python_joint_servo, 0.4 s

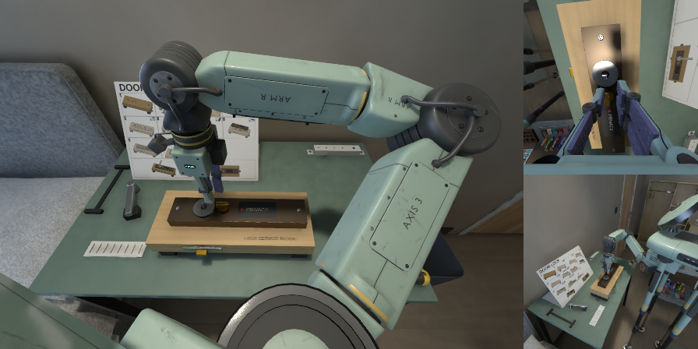R joints 24 110 -64 129 -59 96 5, 444 236 171, 0 0 -100, 96 27 0, 19. Torso joints 605. Base. Head 22 48. Camera 229 29 533, 62 25 -74, 37 -93 0
arm.servo_j([0.417, 1.914, -1.122, 2.247, -1.022, 1.680, 0.095])
arm.gripper.move(0.019)
torso.move(0.605)
base.move(0.000, 0.000, 0.000)
head.move(0.383, 0.839)

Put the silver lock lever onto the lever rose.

arm.servo_j([0.077, 1.943, -1.302, 1.982, -1.122, 1.646, 0.555])
arm.gripper.move(0.044)
head.move(0.380, 0.838)
